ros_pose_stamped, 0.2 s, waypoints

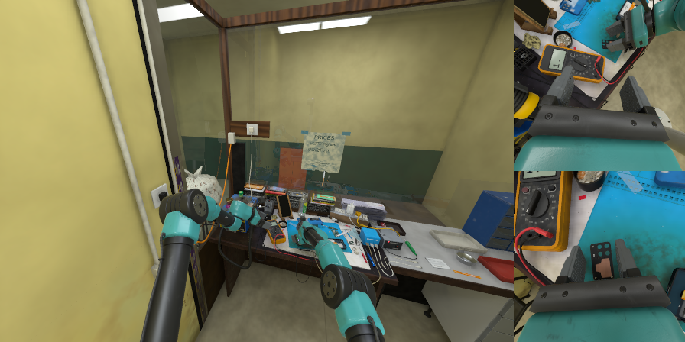R 892 159 33, 50 57 -65, 75 -66 0, 49. L 797 329 165, 55 -61 -57, -75 -67 -1, 76. Camera 54 39 780, 84 39 -37, 42 -91 0
right_pose: {position: {x: 0.8925, y: 0.1590, z: 0.0332}, orientation: {x: -0.827, y: -0.375, z: -0.382, w: 0.171}}
right_gripper: {position: 0.0494}
left_pose: {position: {x: 0.7967, y: 0.3292, z: 0.1647}, orientation: {x: 0.808, y: -0.364, z: 0.423, w: 0.187}}
left_gripper: {position: 0.0761}

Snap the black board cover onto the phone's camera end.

right_pose: {position: {x: 0.8922, y: 0.1592, z: 0.0290}, orientation: {x: -0.826, y: -0.378, z: -0.382, w: 0.172}}
left_pose: {position: {x: 0.7966, y: 0.3295, z: 0.1647}, orientation: {x: 0.809, y: -0.362, z: 0.424, w: 0.186}}
